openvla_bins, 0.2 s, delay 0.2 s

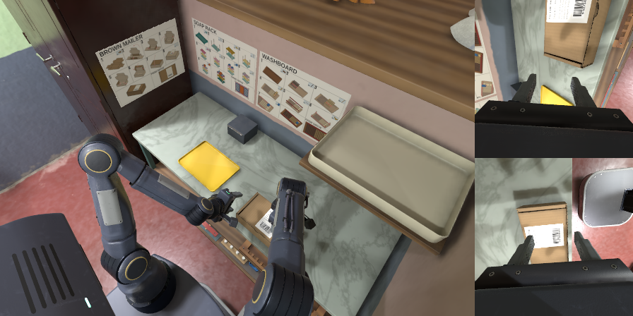R 152 228 905, 0 61 80, -68 58 -44, 70. L -10 167 987, 47 2 88, -49 84 24, 60. Base. Camera 1845, 0 -60 -80

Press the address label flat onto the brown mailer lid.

done
